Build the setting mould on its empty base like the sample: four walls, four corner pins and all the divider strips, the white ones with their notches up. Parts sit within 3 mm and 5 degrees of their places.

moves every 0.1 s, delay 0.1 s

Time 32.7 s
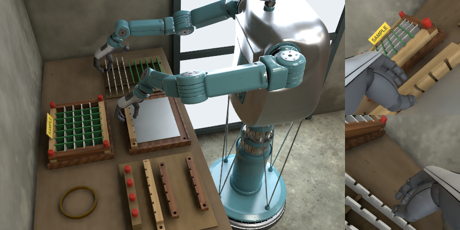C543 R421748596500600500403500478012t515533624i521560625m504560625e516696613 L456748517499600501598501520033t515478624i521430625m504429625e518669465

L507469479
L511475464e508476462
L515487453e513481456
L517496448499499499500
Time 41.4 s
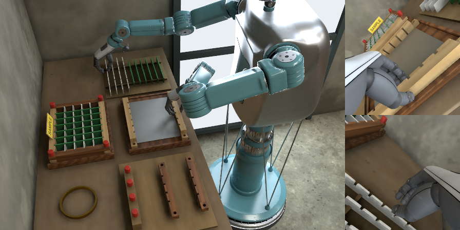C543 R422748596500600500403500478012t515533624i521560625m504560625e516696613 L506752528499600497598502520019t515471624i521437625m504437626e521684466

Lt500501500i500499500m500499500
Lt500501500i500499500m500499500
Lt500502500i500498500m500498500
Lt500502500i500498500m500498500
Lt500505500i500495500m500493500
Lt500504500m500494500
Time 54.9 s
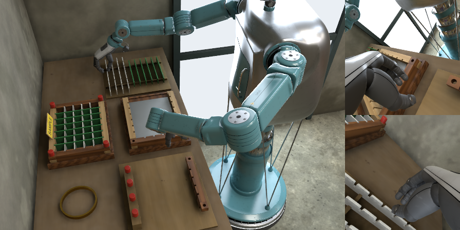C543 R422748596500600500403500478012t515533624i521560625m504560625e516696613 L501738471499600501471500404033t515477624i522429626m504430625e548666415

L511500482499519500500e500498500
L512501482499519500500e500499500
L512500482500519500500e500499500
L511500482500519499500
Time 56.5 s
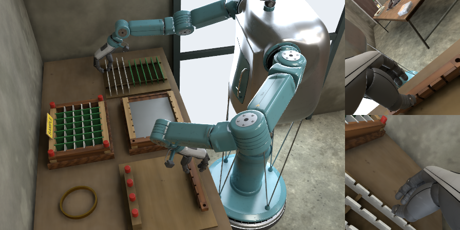C543 R422748596500600500403500478012t515533624i521560625m504560625e516696613 L522744440500600500403500477033t515477624i522429626m504430625e554666411

L502512497
hold
hold
L500509500
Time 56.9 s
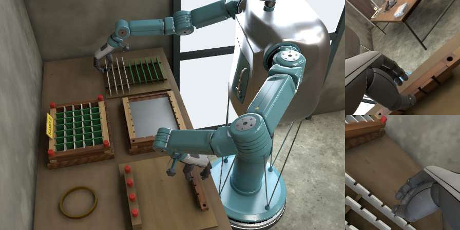C543 R422748596500600500403500478012t515533624i521560625m504560625e516696613 L523748438500600500402500478033t515477624i522429626m504430625e554668411

L501518500
L501520501
L500515501e494504504
L500508500
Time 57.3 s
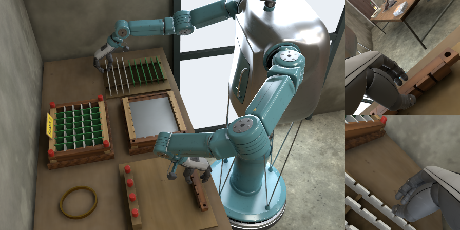C543 R422748596500600500403500478012t515533624i521560625m504560625e516696613 L523755438500600500403500478033t515477624i522429626m504430625e552671413

hold
hold
L500500500t500496500i500505499m501503500
Lt500494500i500507499m501505500
L500500500500501500500t500494500m500505500
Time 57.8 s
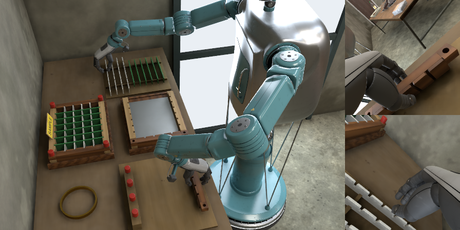C543 R422748596500600500403500478012t515533624i521560625m504560625e516696613 L523756438500600500403500478029t515476625i521432625m504431625e552671413

Lt500495500i500504500m500505500
Lt500498500i500504500m500505500
Lt500499500i499500500m500501500
Lt501493498i499503499m500501499
Lt501486496i499506498m500503498
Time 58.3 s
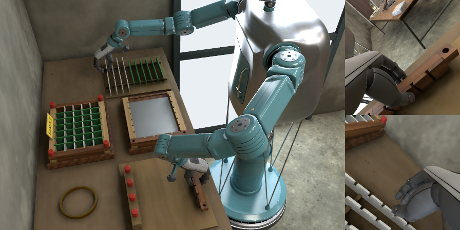C543 R422748596500600500403500478012t515533624i521560625m504560625e516696613 L523756438500600500402500479022t515473625i521436625m504436626e552671413

L500499500t502482495i500510497m500505498
L500489500t501484495m500506498
L500477501t501484495i500511497m500507498
L499464502
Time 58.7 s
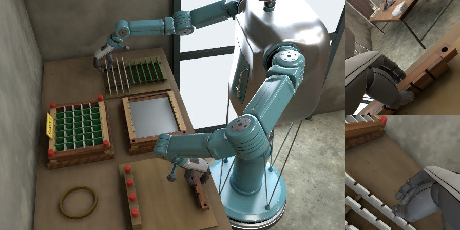C543 R421748596500600500403500478012t515533624i521560625m504560625e516696613 L523755438500600500402500479019t515470624i521436625m504435625e552670413

L497456506500499500500
L492460521500497500500e497484501
L486470536500495500500e482488511
L482483545500490501500e477494515
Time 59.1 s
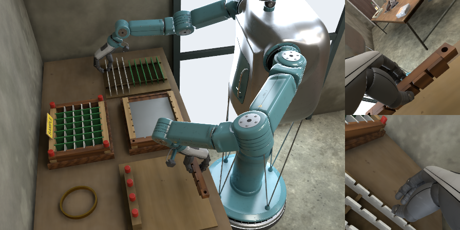C543 R422748596500600500403500478012t515533624i521560625m504560625e516696613 L521737444499600500403499476019t515470624i521436625m504436626e552663412

L480494547500485502500e479500515
L481499545500482502500e480503515
L482500544500481502500e482502515
L483501543500481502500e484502514
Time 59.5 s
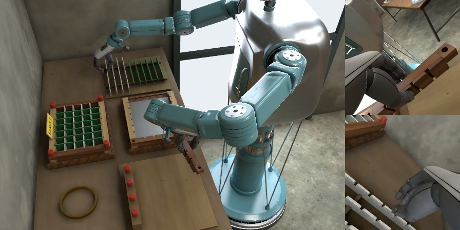C543 R422748596500600500403500478012t515533624i521560625m504560625e516696613 L513734463497600499411497455019t515470624i521436625m504436625e543663419

L483500543500480503500e485502514
L483500542500480503500e485502515
L483500543500481502500e485500516
L483500543500481502500e484500518
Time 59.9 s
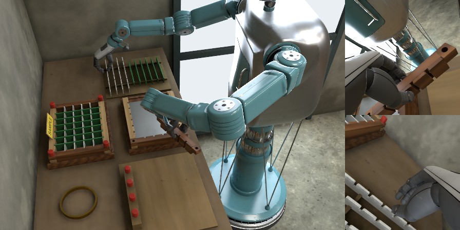C543 R421748596500600500402500478012t515533624i521560625m504560625e516696613 L506734479495600497424494435019t515470624i521436625m504436626e538663424

L482500543499480503500e485499518
L482499543499480503500e485498520
L483500542499481502500e484498523
L482500542499481502500e484497525
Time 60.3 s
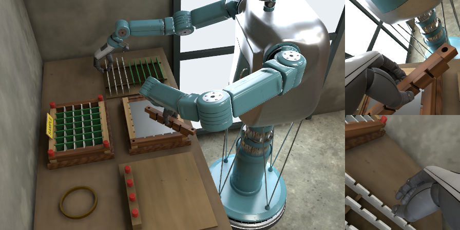C543 R422748596500600500402500478012t515533624i521560625m504560625e516696613 L498734500493600493449491414019t515470624i521436625m504436626e529663435

L482500543499481502500e485496526
L483500543499481502500e485495529
L483500542498481502500e485493533
L482500543498480502500e486491536
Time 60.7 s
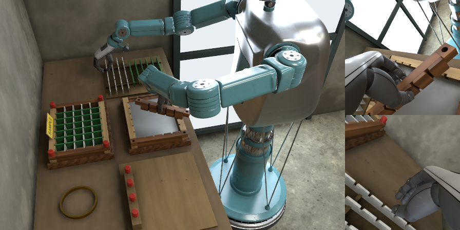C543 R422748596500600500402500478012t515533624i521560625m504560625e516696613 L491734518494599489475488404019t515470624i521436625m504436626e522661448

L482500543498480502500e488491538
L482500543498481501500e490492541
L482500543498481501500e492493544
L481502546498482501500e494498550
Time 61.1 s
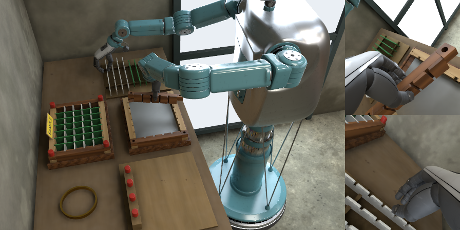C543 R422748596500600500403500478012t515533624i521560625m504560625e516696613 L483734536496599484503484401019t515470624i521436625m504436626e518657466

L480505547499485501500e497509551
L482512543499490501500e501523546
L486519535499495501500e504534540
L491523521e505534527
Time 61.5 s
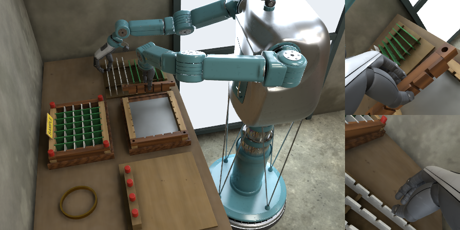C543 R422748596500600500403500478012t515533624i521560625m504560625e516696613 L475738554499598482522482404019t515470624i521436625m504436626e517666486

L495523509e506527514
L498515502
hold
Lt500484495
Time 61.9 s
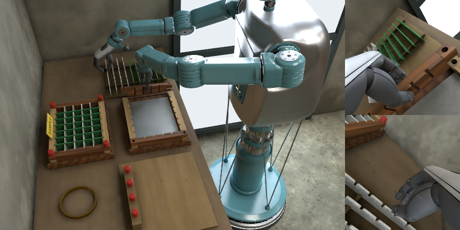C543 R422748596500600500403500478012t515533624i521560625m504560625e516696613 L473745558499598481522482404019t515470624i521436625m504436626e519673490

hold
L500500500
L500501500501500500500
L501503500502500501500
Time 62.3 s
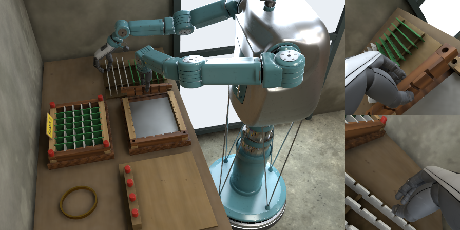C543 R422748596500600500403500478012t515533624i521560625m504560625e516696613 L473745558498598482522482404019t515470624i521436625m504436626e519673490

L501505500502501501500e501508494
L500507500e503511496
L501506500501500500500e502509498
L503504501e501505497
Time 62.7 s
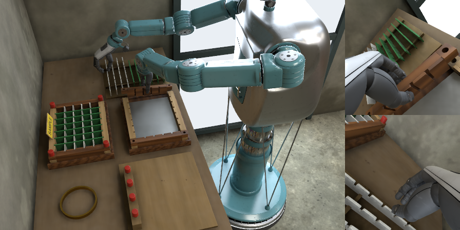C543 R422748596500600500403500478012t515533624i521560625m504560625e516696613 L474748559498599484522485404019t515470624i521436625m504436626e519677488

L502502501500500499500e502506499
L500505500500500497500e503510504
L499505498501499495500e503510505
L499505495e502508500
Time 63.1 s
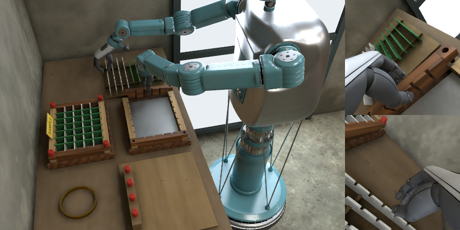C543 R422748596500600500403500478012t515533624i521560625m504560625e516696613 L474749559499599484522485404019t515470624i521436625m504436626e520679488

L499504494501500498500e502507498
L499506496e502507500
L499505500e502506503
L500503504
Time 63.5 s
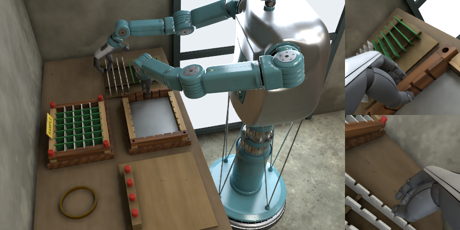C543 R422748596500600500403500478012t515533624i521560625m504560625e516696613 L474752557503599486522485403019t515470624i521436625m504436626e521683489

L500501503503500501500
L500501499508500502500
L501502496511500503500
L501502495511500503500
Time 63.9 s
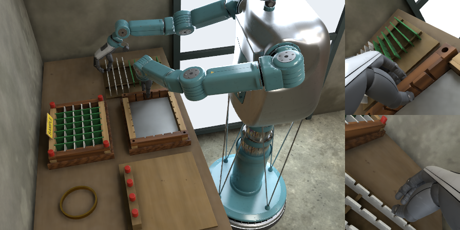C543 R422748596500600500403500478012t515533624i521560625m504560625e516696613 L474753557501600493522492403019t515471624i521437625m504436625e521686483

L501502496508500502500
L500501497504500500500
L500501499
hold
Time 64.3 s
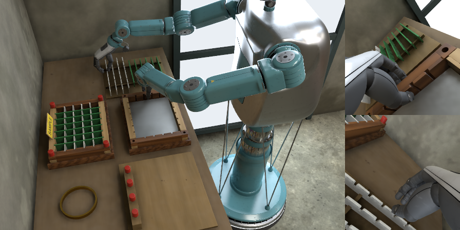C543 R422748596500600500403500478012t515533624i521560625m504560625e516696613 L474753556499600502522502402019t515470624i521437625m504436625e522688478

hold
Lt501488497i499508498m500505498
Lt500496499i500503499m500502499
Lt500501500i500499500m500499500
Lt500501500i500499500m500499500
Lt500502500i500498500m500498500
Lt500502500i500498500m500498500
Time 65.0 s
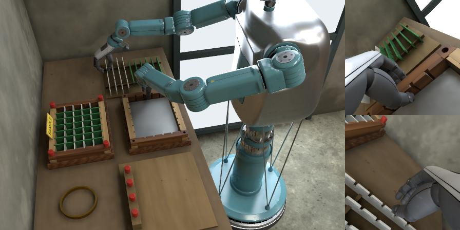C543 R422748596500600500403500478012t515533624i521560625m504560625e516696613 L474753556500600502522502402023t515473624i521435625m504435626e522688479

Lt500505500i500494500m500494500
L500500500i500495500
hold
Lt501501500
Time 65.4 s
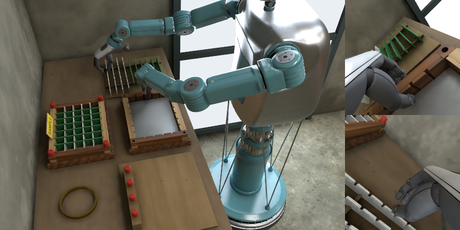C543 R422748596500600500403500478012t515533624i521560625m504560625e516696613 L474753556500600502522502402033t514477624i521430625m504429626e522688479

L500498500
L500489500
L500478498
L499469490
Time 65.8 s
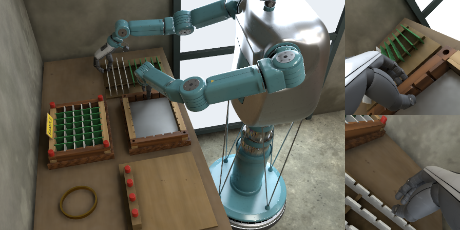C543 R422748596500600500403500478012t515533624i521560625m504560625e516696613 L474749556499600502522502402033t515477624i521429625m504429626e521686477

L497466479500499500500
L496475464500496500500e498483462
L494486454500493500500e503487456
L494494449500489499500e507492455
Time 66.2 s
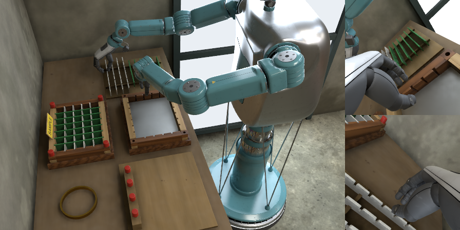C543 R422748596500600500403500478012t515533624i521560625m504560625e516696613 L472738543499600502527502404033t515477624i521429625m504429626e520680462

L494498448500487499500e511494456
L494501447500486500500e513495458
L494501447500486500500
L494501448499485499500
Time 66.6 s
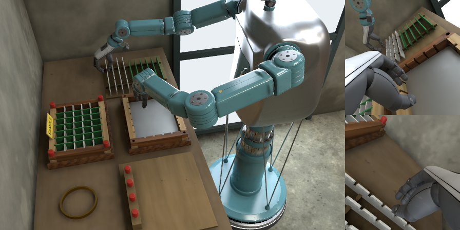C543 R422748596500600500403500478012t515533624i521560625m504560625e516696613 L470738520499600502546502411033t515477624i521429625m504429626e526677444

L493500448499485499500
L493500448499485500500
L494500448500486500500e519494471
L494500448500486499500e518493474
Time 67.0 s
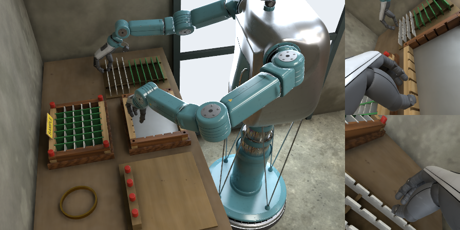C543 R422748596500600500403500478012t515533624i521560625m504560625e516696613 L468738501499600501562501422033t515477624i521429625m504429626e532676434

L494500448500486499500e518494477
L493500448499485500500
L493500448499485500500
L494500448499486499500
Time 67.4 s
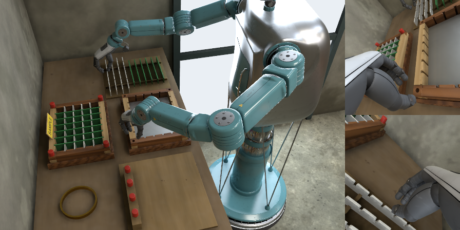C543 R422748596500600500403500478012t515533624i521560625m504560625e516696613 L465738479499600500577501437033t515477624i521429625m504429626e540674423

L494500448500486499500
L494500450500488500500
L494501455500491500500
L495504464
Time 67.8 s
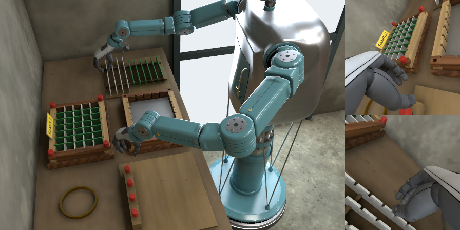C543 R422748596500600500403500478012t515533624i521560625m504560625e516696613 L462738455500600501588500453033t515477624i521429625m504429626e548674416

L497507474499498500500e504499497
L498505486
hold
L500500500
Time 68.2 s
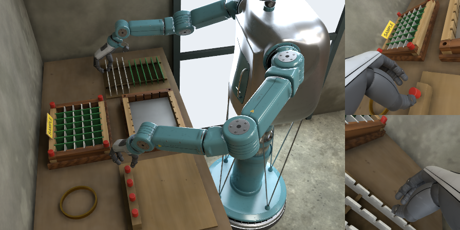C543 R422748596500600500403500478012t515533624i521560625m504560625e516696613 L462740448500600500589500455033t515477624i521429625m504429626e549674416

hold
hold
L500510500
L500520501
L500521501
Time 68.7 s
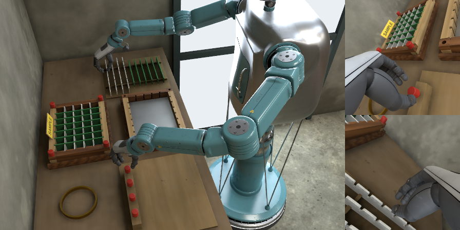C543 R422748596500600500402500478012t515533624i521560625m504560625e516696613 L462744448500600500589500455033t515477624i521429625m504429626e548676416

L500515501
L500508500
hold
hold
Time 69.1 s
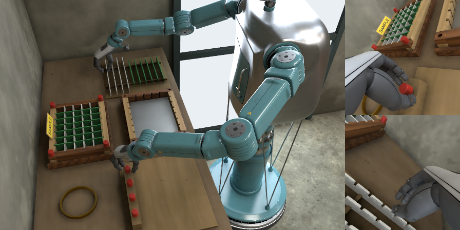C543 R422748596500600500403500478012t515533624i521560625m504560625e516696613 L462748448500600500589500455033t515477624i521429625m504429626e548678417

L500500500t500497500i500503500m500504500
Lt500495500i500505500m500506500
Lt500495500i500505500m500506500
Lt500495500i500505500m500506500
Lt500496500i500505500m500506500
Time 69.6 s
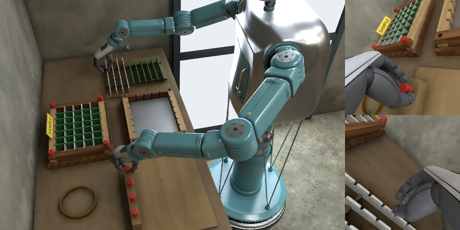C543 R422748596500600500403500478012t515533624i521560625m504560625e516696613 L462748448500600500589500455023t515473624i521434625m504435626e548678417

Lt500496500i500505500m500506500
Lt500496500i500506500m500506500
Lt500501500i500506500m500501499
Lt500498499i500501499m501502499
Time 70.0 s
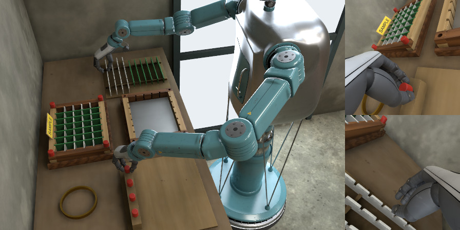C543 R422748596500600500403500478012t515533624i521560625m504560625e516696613 L462748448500600500589500455015t516470625i521440626m504440626e548678417

Lt500493498i500502499m501503499
Lt501489497i499503498m500503499
Lt500491498
L500498500m500504498
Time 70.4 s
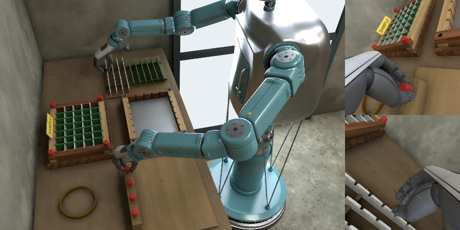C543 R422748596500600500403500478012t515533624i521560625m504560625e516696613 L462748448500600500589500455013t516469624i521440625m504440626e548678417

L500489500
L500478500
L500466503
L499459508
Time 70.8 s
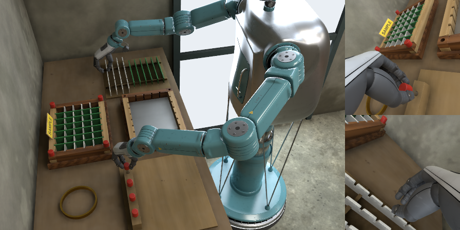C543 R422748596500600500403500478012t515533624i521560625m504560625e516696613 L462740448500600500589500455013t516469624i521440625m504441625e549674416

L497464523500501500500e493484502
L495476540e486488509
L494489551500502500500e480494515
L494497554501503499500e478498519
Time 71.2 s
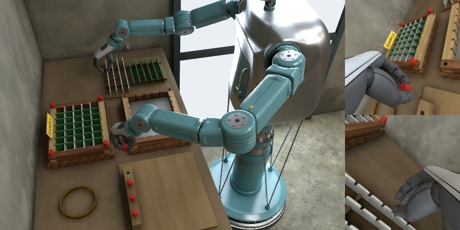C543 R422748596500600500403500478012t515533624i521560625m504560625e516696613 L460729463500600500589500454013t516469624i521440625m504441625e544669419

L494499554501503500500
L493500554500503500500
L493500554500503500500
L494500554500503500500
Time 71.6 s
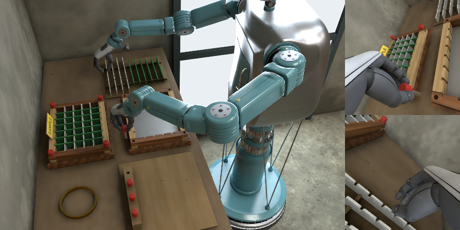C543 R422748596500600500402500478012t515533624i521560625m504560625e516696613 L457728486500600500586500450013t516469624i521440625m504441625e534670429

L494500554500503500500e478500532
L494500554500503500500e478500536
L493500554500503501500e480500538
L494500554500503501500e482501540
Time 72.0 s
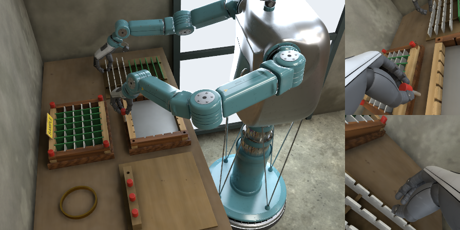C543 R422748596500600500402500478012t515533624i521560625m504560625e516696613 L454729509500600500584500446013t516469624i521440625m504441625e524670444

L494500553500504501500e484501542
L494500553500503500500
L493499553500503500500
L494500553500503500500t500491498i500505499
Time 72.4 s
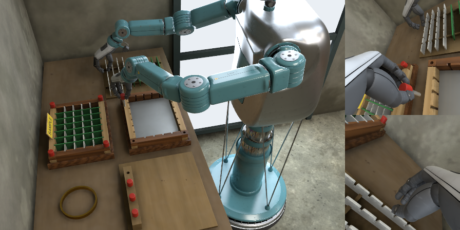C543 R422748596500600500403500478012t515533624i521560625m504560625e516696613 L451729531501600499581499442013t516469624i521440625m504441625e518671464

L495500549t500490498
L496502542501501501500t500489497i500506498
L496508529
L497512517t500491497i500505498
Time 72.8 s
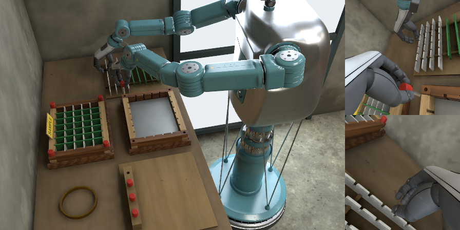C543 R422748596500600500402500478012t515533624i521560625m504560625e516696613 L450729548500600500580500440013t516469624i521441625m504440626e518672479

L499509508t499493498i500504499
L500504503
hold
Lt500493498
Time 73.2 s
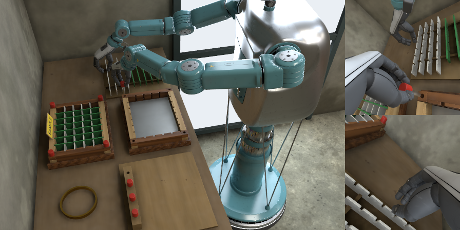C543 R422748596500600500403500478012t515533624i521560625m504560625e516696613 L449733551500600500580500440013t515469624i521441625m504440626e518675485

hold
L501501500499500501500
L502504501499501503500
L502507501499501503500
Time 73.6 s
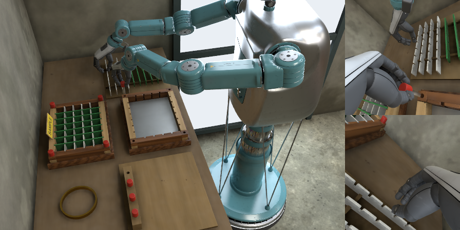C543 R422748596500600500403500478012t515533624i521560625m504560625e516696613 L449733551498600499580501440013t515469624i521441625m504440626e518675484

L501507500
L500506500e500499501
L500506500
L500507500
